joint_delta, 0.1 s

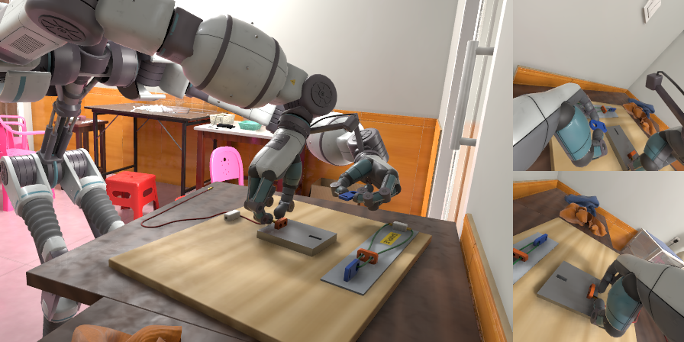R joints 140 9 -116 78 92 -104 153, 813 -11 811, 0 -1 -100, 0 -100 1, 5, tips 24 40 133, 27 76 136, 8 55 92. L joints 97 47 -64 81 128 -34 15, 896 118 846, -14 -92 -37, -99 14 0, 7, tips 24 -38 133, 27 -74 135, 9 -56 78. Torso joints 272. Base. Camera 1256 -577 1078, -63 74 -24, 75 66 6

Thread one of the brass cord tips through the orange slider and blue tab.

R498500499499499501499499t500500500i500500500m500500500 L500500500500500500500493t501494498i501506498m500500500 B500500500
